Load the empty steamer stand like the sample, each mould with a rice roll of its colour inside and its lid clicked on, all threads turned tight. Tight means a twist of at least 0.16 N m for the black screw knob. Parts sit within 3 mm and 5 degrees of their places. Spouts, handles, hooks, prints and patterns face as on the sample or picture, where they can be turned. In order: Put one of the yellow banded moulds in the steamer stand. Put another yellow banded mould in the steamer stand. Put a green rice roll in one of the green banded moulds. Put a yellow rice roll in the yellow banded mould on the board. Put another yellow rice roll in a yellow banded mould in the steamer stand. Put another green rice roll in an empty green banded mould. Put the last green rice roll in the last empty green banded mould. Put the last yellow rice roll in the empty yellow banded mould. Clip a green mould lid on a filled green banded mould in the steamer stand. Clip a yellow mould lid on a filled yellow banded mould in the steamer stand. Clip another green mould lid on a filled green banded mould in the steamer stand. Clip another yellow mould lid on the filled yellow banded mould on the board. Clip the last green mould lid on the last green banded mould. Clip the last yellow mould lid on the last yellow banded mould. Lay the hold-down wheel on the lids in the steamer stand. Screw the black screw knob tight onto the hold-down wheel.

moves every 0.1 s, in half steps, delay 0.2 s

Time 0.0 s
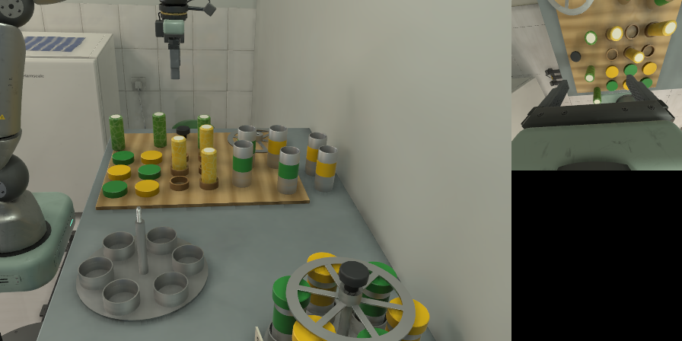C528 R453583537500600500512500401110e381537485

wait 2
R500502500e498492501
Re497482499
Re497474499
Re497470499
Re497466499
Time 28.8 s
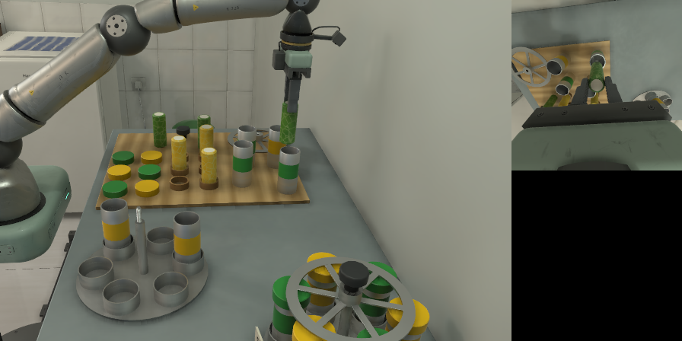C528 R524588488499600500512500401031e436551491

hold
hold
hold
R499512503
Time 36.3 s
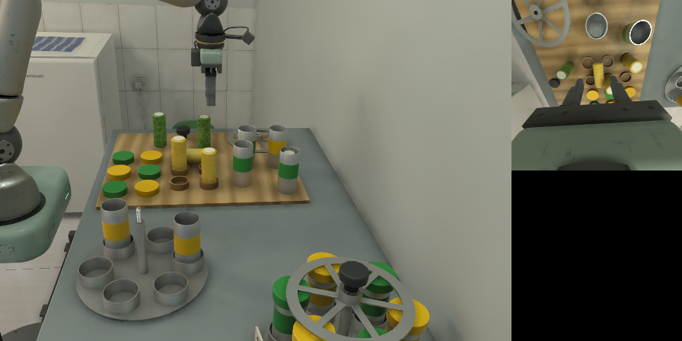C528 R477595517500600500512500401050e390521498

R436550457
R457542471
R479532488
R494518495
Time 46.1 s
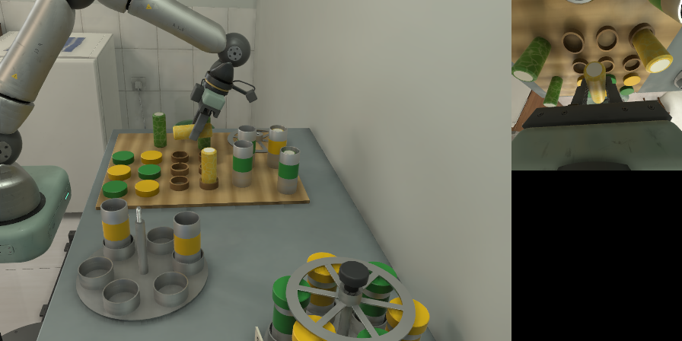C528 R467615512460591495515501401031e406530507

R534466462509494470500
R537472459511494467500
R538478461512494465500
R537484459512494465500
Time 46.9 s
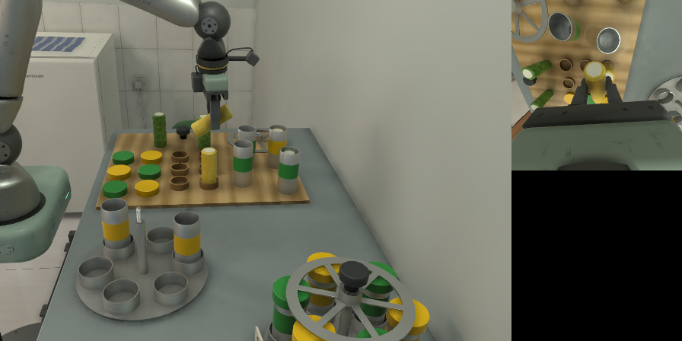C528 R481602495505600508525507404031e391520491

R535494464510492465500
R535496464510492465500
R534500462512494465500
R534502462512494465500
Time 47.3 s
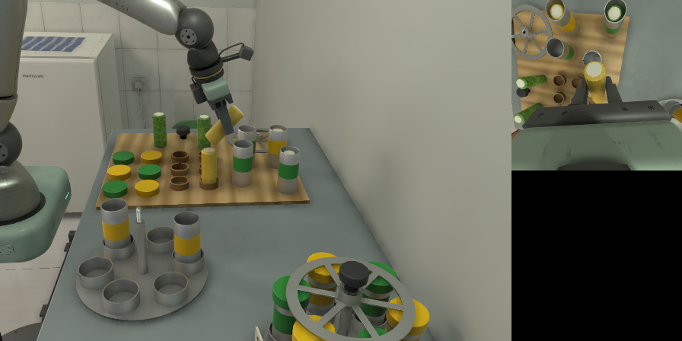C528 R490600487531593518533507406031e386517485

R534504462512494465500
R534510460512494465500
R534516460510494465500
R532522463509494468500
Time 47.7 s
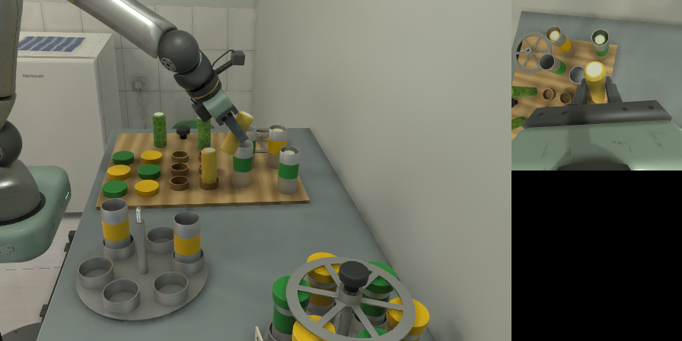C528 R497601479554580528539506408031e385517480

R529528466507494470500
R528536468507496475500
R523546472508496479500e563526495
R518560478505496482500
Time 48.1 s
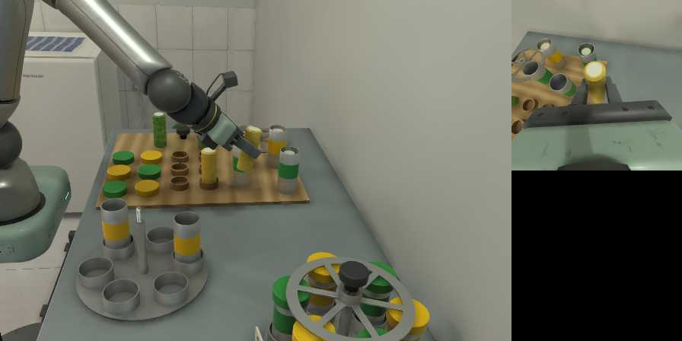C528 R504606470570562536544502410031e393519477

R514566485502498487500
R507558489502500493500
R501544497
R500524500
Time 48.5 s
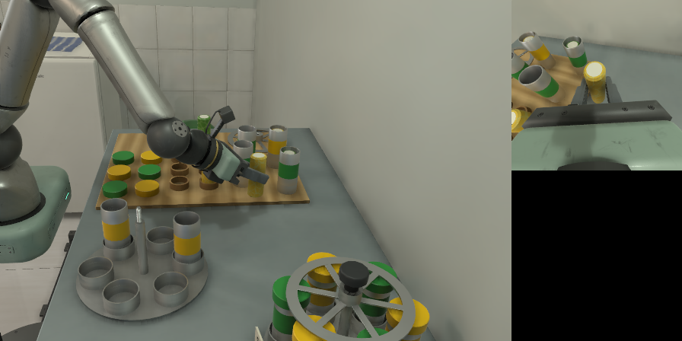C528 R509619465576551540546500411031e408526476

hold
hold
hold
R500510500
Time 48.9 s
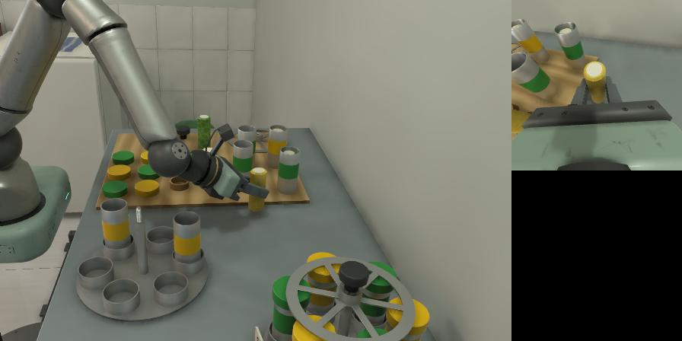C528 R509625464577550540546500411031e413529475

R498522501
R500522500
R500516500500500500523
hold
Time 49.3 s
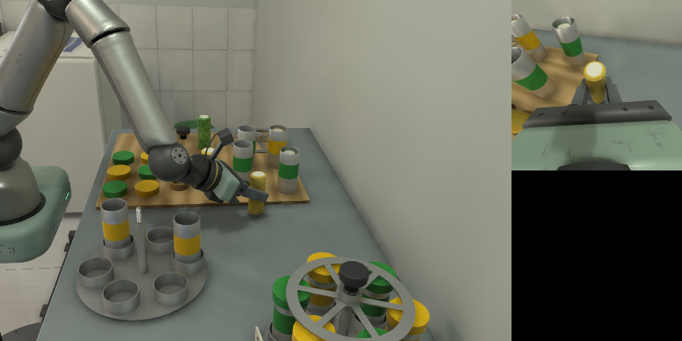C528 R509628465577550540546500411031e414530475

hold
hold
R500498500
R500486500
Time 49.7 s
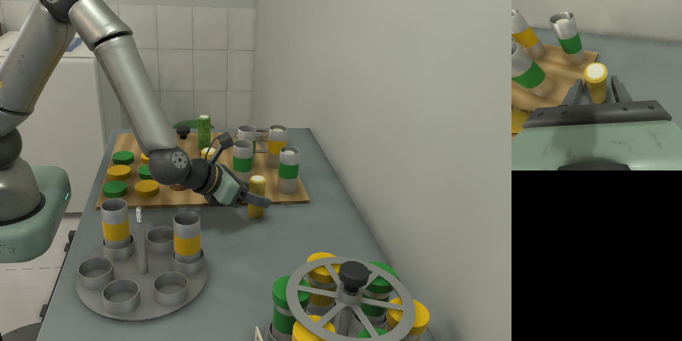C528 R509629464577550540546500411054e416531475

R500474500499500503500
R499472503495500510500
R501476502491500519500
R500476500487498525500
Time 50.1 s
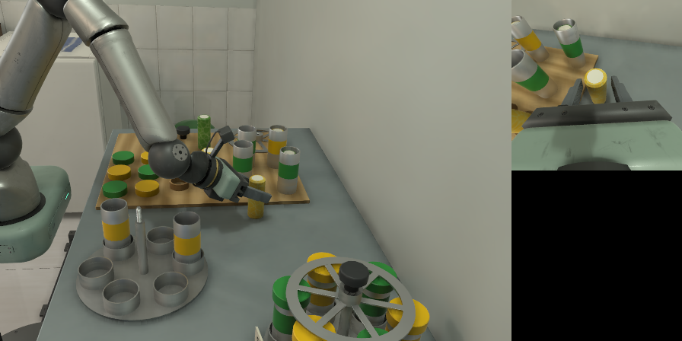C528 R509626465576552539546500411054e414529475

R500476500484498528500
R497478499484500530500
R497480499485502532496
R497484499483500533500
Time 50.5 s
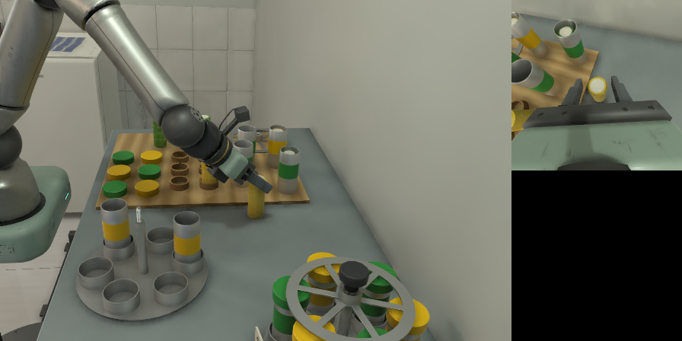C528 R509620465564569534547500412054e407526478

R497484499482500531500
R497484497484500530500
R497484497485500532500
R497486497483500533500
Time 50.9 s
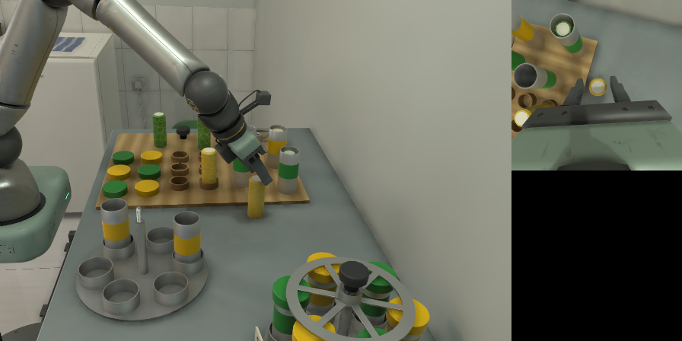C528 R508616464547584525547500412050e407526484

R496484499482500531500
R495484497484500530500
R495486497484502530500
R496490499484502528500
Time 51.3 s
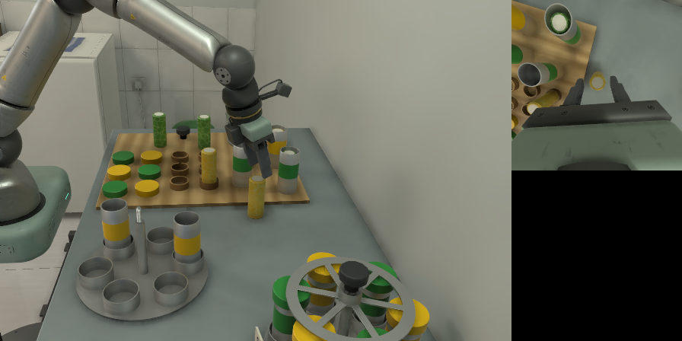C528 R507612464523597512547500412050e413530490

R497496499487500525500e538534522
R499510498493500517500
R500518500497500509500
R498512501
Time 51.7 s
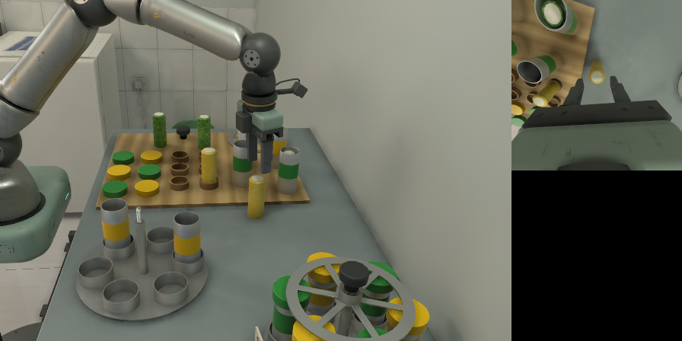C528 R507610463504600502546500411050e421536495

R500506500
hold
hold
R500508500
R497520499
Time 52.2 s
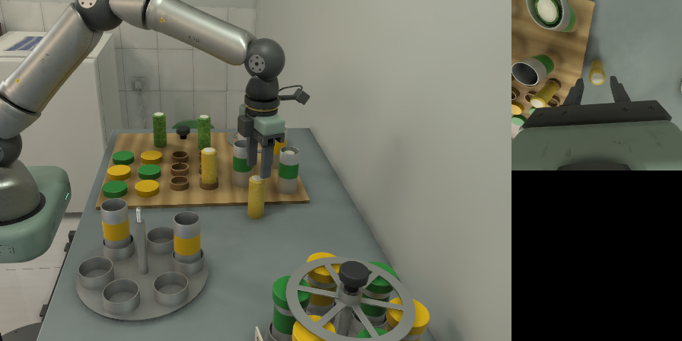C528 R506613463500600500546500411050e423539495

R499530498498498501500
R499532498
R500524500500500500500
R498514501
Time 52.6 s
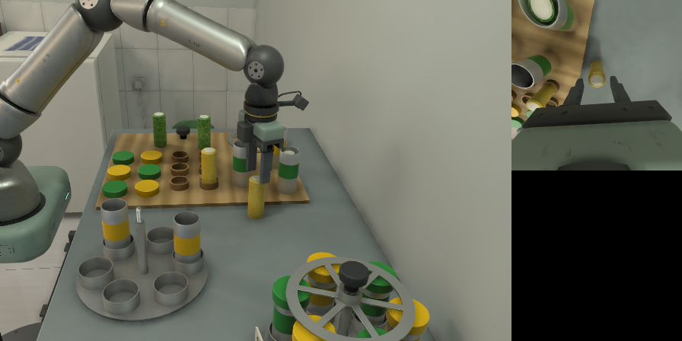C528 R506617463500600500546500411050e424539496

hold
hold
R500500500500500500480
hold
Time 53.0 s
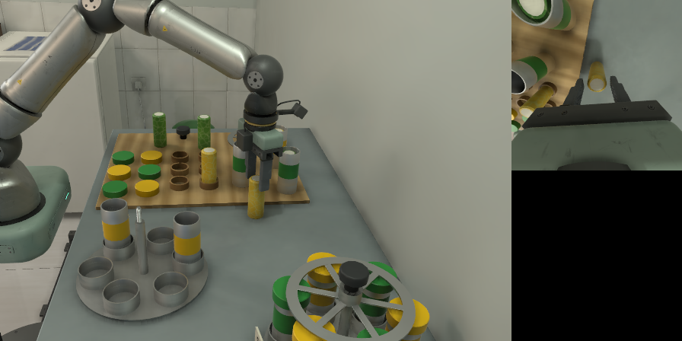C528 R506620463500600500546500411050e425540496

hold
hold
R500498500
R500484500
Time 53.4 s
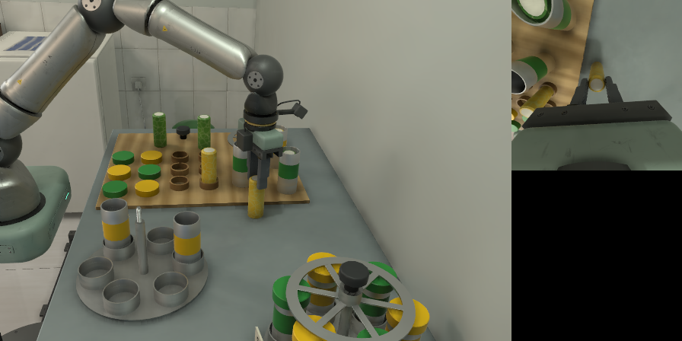C528 R506620463500600500546500411032e425540496

R499466496
R488450483
R477440465
R464436446
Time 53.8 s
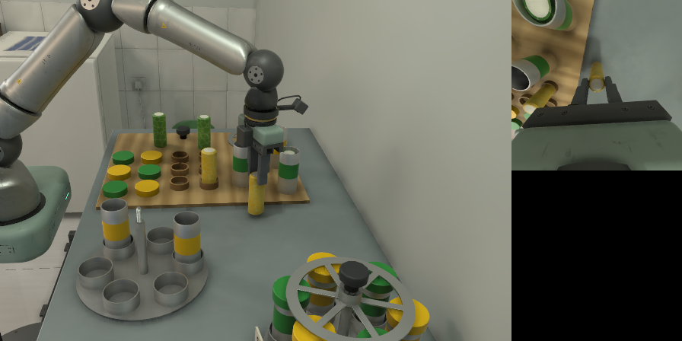C528 R506617463500600500546500411031e424539495

R456440434
R450444428e469472476
R448448426e471476475
R448452426
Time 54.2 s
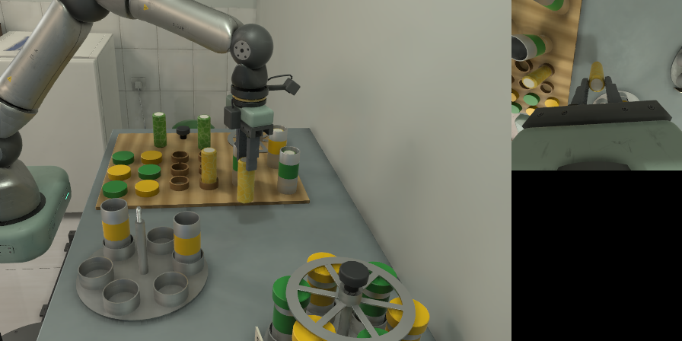C528 R499603452500600500546500411030e417533490

R448452422
R448456422
R446462423
R451476430
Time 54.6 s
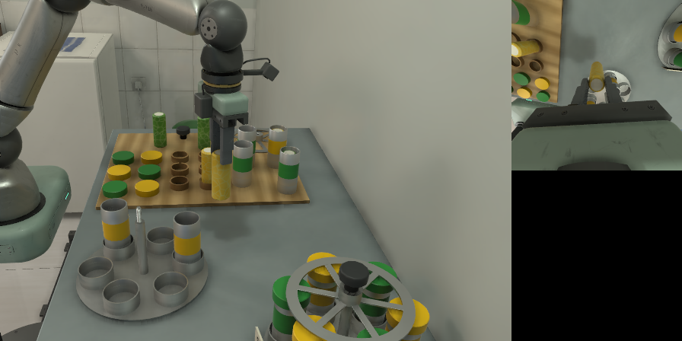C528 R488594437500600500546500411030e411528483

R461490441
R476508464
R488518483
R496514495
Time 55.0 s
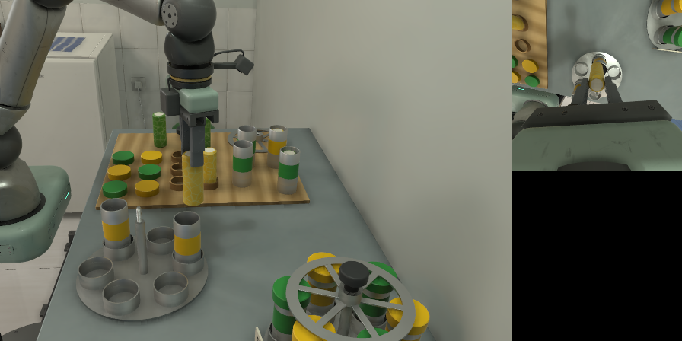C528 R476587419500600500546500411030e407525477

hold
hold
R500514500
R498532501e508504506
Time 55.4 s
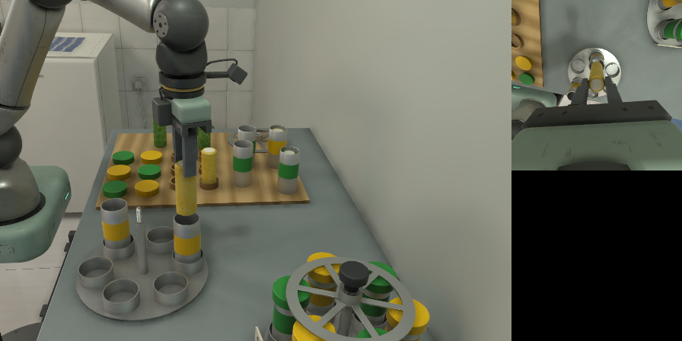C528 R475589417500600500546500411030e407525476

R498556501e514508506
R500574500502500499500e518510503
R499578498
R500568500
